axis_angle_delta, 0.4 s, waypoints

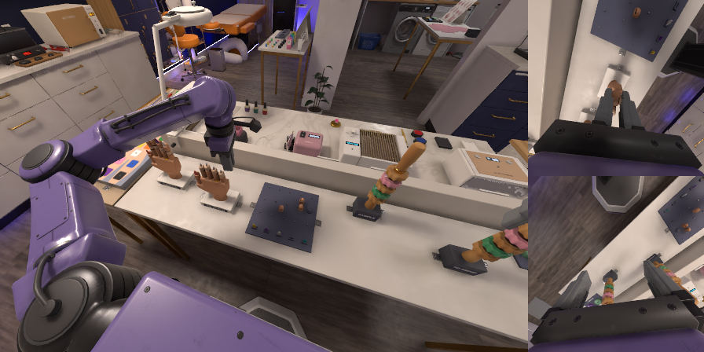R 320 -300 395, 0 0 -100, 50 87 0, 94. L 452 259 215, 0 0 -100, -97 -25 0, 17. Base. Camera 123 26 619, 61 22 -76, 34 -94 0

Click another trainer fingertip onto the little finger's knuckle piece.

right position: -0.1 0.0 0.0; rotation: -0.05 0.73 0.68 0.4
left position: -1.2 2.8 -0.2; rotation: 0.00 0.00 -1.00 12.0; gripper: 0.0
base: 0.0 0.0 0.1
